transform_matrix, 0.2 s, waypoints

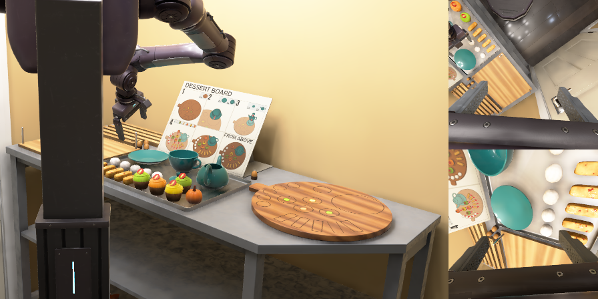R 511 -142 167, 48 -14 -86, -64 62 -46, 110. L 513 190 592, 0 0 -100, 0 100 0, 110. Base. Camera -1384 -116 665, 94 -17 -29, -16 -99 5
right matrix: -0.600 -0.638 0.483 0.511 -0.773 0.618 -0.145 -0.142 -0.206 -0.460 -0.864 0.167; gripper: 0.110
left matrix: -1.000 0.000 -0.001 0.513 0.000 1.000 0.001 0.190 0.001 0.001 -1.000 0.592; gripper: 0.110
base: 0.000 0.000 0.000

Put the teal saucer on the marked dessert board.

right matrix: -0.530 -0.661 0.531 0.518 -0.842 0.486 -0.236 -0.147 -0.102 -0.571 -0.814 0.162
left matrix: -1.000 0.000 0.000 0.513 0.000 1.000 0.000 0.190 0.000 0.000 -1.000 0.591
